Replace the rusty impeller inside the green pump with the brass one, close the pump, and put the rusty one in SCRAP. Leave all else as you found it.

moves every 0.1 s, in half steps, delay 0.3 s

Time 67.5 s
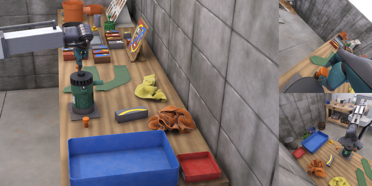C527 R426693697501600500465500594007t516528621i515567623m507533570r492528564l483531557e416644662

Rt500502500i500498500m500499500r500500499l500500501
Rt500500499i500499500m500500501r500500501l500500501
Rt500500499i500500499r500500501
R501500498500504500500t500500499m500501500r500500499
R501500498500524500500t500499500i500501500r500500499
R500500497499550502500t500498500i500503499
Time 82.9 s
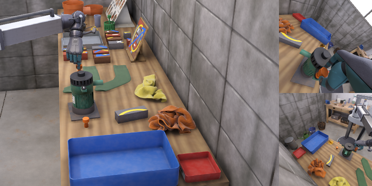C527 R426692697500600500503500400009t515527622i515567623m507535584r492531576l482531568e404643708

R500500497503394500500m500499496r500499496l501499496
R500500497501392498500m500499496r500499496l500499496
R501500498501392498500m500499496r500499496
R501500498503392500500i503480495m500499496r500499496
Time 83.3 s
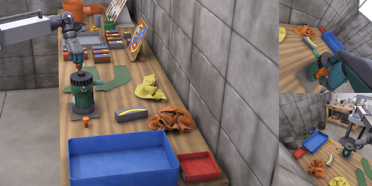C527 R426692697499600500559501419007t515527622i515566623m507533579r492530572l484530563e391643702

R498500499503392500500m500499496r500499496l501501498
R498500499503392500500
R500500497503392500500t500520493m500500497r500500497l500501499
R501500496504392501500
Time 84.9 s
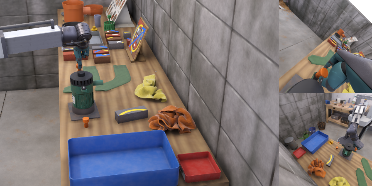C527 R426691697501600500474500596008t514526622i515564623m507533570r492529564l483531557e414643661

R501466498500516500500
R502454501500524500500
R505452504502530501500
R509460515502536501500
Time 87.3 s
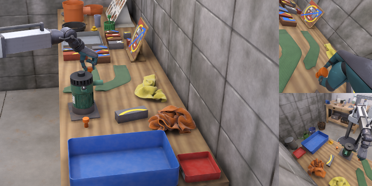C527 R437707720500600500589500545007t515527622i516566623m507533570r492529564l483531556e394655687

R500558497498536499500
R501556498500536500500
R503554497500534500500
R501548498499526502500
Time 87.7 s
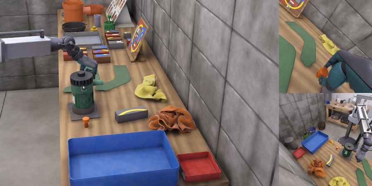C527 R436720720500600500598500520007t515527622i516566623m507533570r492529564l483531556e391666693

R500538500500516500500
R501522498500508500500
hold
hold
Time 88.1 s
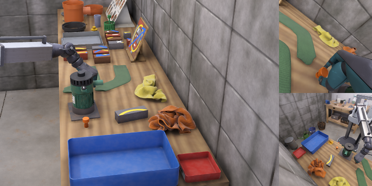C527 R437731720500600500600500498007t515527622i516566623m507533570r492529564l483531556e391676699

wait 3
R501502498
R501504498
R500506497
R500506497
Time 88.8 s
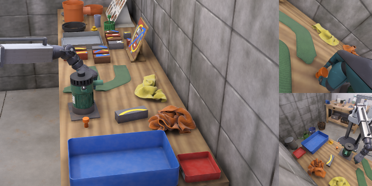C527 R437733720500600500600500496007t515527622i516566623m507533570r492529564l483531556e391678700

R501506498
R501506498
R501506498
R501508498
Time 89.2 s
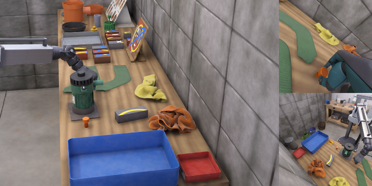C527 R436734720500600500600500496007t515527622i516566623m507533570r492529564l483531556e391679700

R501500498
Rt502520494i503479495
R501500498
hold
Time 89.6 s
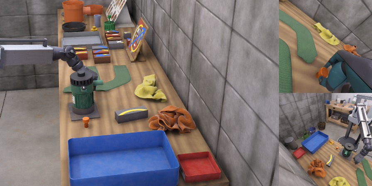C527 R436735720500600500600500496007t515527622i516566623m507533570r492529564l483531556e391680700

hold
Rt502521493i502482495
Rt501514496i501488498
Rt500503499i500497499r500500499
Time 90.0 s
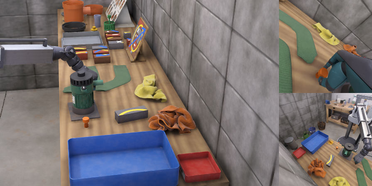C527 R437735720500600500600500496008t515525622i516564623m507533570r492529564l483531556e391680700

Rt500499500i500501500r500500499
Rr499500500
Rt500499500i501500500r499500500
Ri500501500r500501500
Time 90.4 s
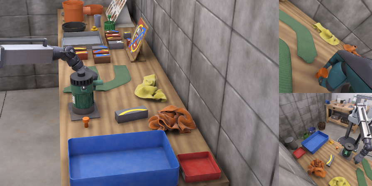C527 R436735720500600500600500496009t515525622i515566623m507533570r493529564l483531556e391680700

Rt500497500i500503501r500500499
Rt500494500i499509501m500500505r500500503l500499504
Rt500493500i499510500m500501506l499500509
Rt500497500i500507500m500502511r499501510l500500507
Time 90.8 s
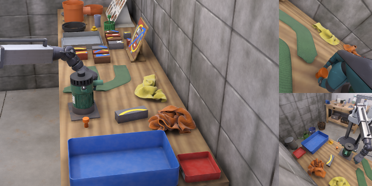C527 R436735720500600500600500496012t515523622i516567623m507533570r492529564l483531556e391680700

Rm500501505l500502509
Rt500501500m499500507r499501506
Rm499501506r500501503l500501505
R503490497m499502506r500501502
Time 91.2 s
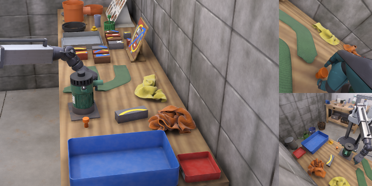C527 R436735720500600500600500496023t515517622i515577623m507534579r492529572l482530564e391680700

R501468496503504500500t500497500i499503500m500501503l500501502
R505444491508510499500m500502502r500501501l500501502
R511424480515518497500i500502500m500501501
R518414468519524495500
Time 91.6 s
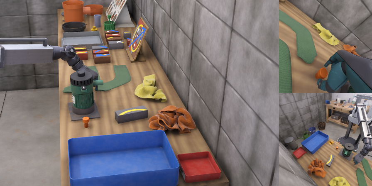C527 R437733720500600501600500495023t515518622i515577623m506535585r492531577l482531569e391679700

R523412459522526495500
R526414456524526493500
R527414455524528493500
R527414455524528493500
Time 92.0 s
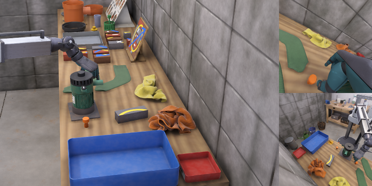C527 R439717716503599512598499481028t515515622i515580623m506536586r492532578l482532570e391667696

R525418454522528492500
R517424452522528489500
R501440446520528488500
R481458438521528487500
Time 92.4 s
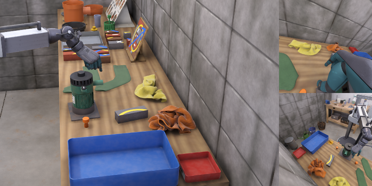C527 R445698707512595528592500462028t515515622i515580623m506536586r492532578l482532570e392653686

R460478428520528485500
R447492423518528484500
R443500427517526486500
R448502437515522489500
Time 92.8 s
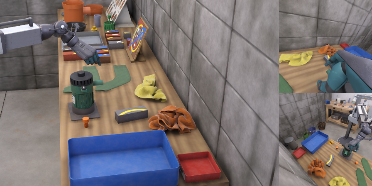C527 R444686695527588539582500443028t515515622i515580623m506536586r492532578l482532570e387645676

R461502450510518490500
R476502467507512495500
R490502484504506498500
R499500494500502500500
